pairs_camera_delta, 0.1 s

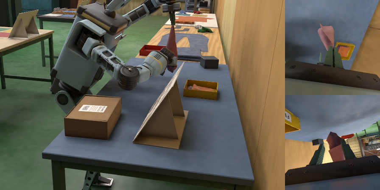R 157 -177 2028, 14 20 97, -98 -9 16, 47. L 195 -456 2108, 13 94 30, 96 -4 -29, 2. Base. Camera 662, 3 -94 -34

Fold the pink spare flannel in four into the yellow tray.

R: position x=-2 y=-2 z=+0 rotation rx=+2.0 ry=+0.2 rz=-0.3 | L: position x=-1 y=+1 z=-4 rotation rx=-0.2 ry=+5.6 rz=+2.0 grip=+3
